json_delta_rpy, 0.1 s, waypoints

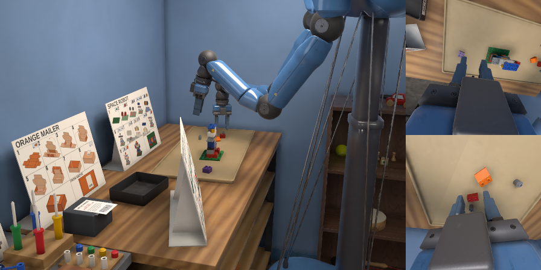R 507 -442 72, 0 0 -100, 97 23 0, 43. L 559 12 266, 20 -8 -98, -4 -100 8, 30. Base. Camera 251 1839 706, 15 -95 -28, -99 -15 0

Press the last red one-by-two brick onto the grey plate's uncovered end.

{"right": {"position": {"x": -0.3, "y": -23.9, "z": -9.0}, "rotation": {"roll": -0.4, "pitch": -0.4, "yaw": 1.5}}, "left": {"position": {"x": 0.1, "y": 0.7, "z": -0.3}, "rotation": {"roll": -0.1, "pitch": 0.2, "yaw": 0.0}}, "base": {"forward": 0.7, "left": -0.7, "turn_left": 0.0}}
